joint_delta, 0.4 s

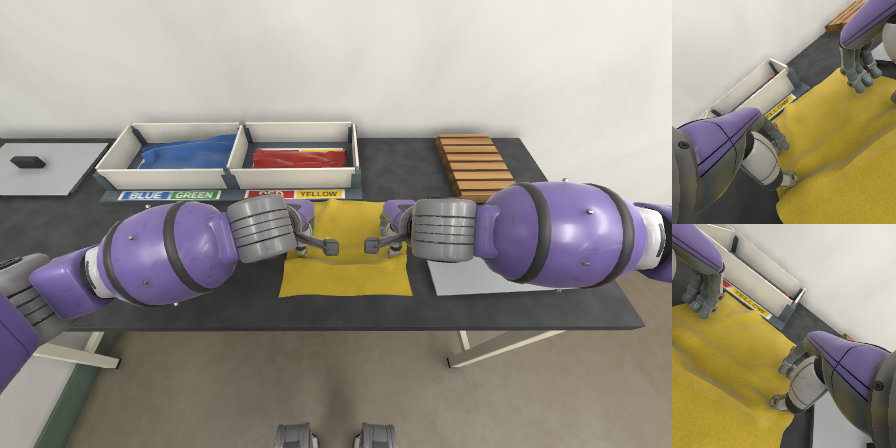R joints 93 48 -93 129 26 -79 86, 446 -107 24, 0 0 -100, 100 4 0, 33, tips 15 23 125, 21 71 126, 4 70 125, -12 71 122. L joints 73 38 -71 126 20 -89 70, 447 63 24, 0 0 -100, -100 9 0, 33, tips 15 -23 125, 21 -71 126, 4 -71 125, -13 -72 121. Torso joints 401. Base. Head 0 54. Camera 169 0 470, 58 0 -81, 0 -100 0

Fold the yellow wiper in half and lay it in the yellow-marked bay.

R495499498496493504501500t500500500i500500500m500500500r500500500 L495501497497494506500501t500500500i500499500m500500500r500500500 B500500500
